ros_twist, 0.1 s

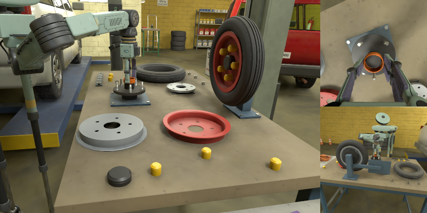R 620 117 104, 0 0 -100, 2 100 0, 50. Base. Camera 885 -872 357, -12 93 -35, 99 14 3

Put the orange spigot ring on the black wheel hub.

twist: {linear: {x: 0.001, y: -0.001, z: -0.061}, angular: {x: 0.00, y: 0.00, z: 0.00}}
gripper: {position: 0.043}
cmd_vel: {linear: {x: 0.000, y: 0.000}, angular: {z: 0.00}}
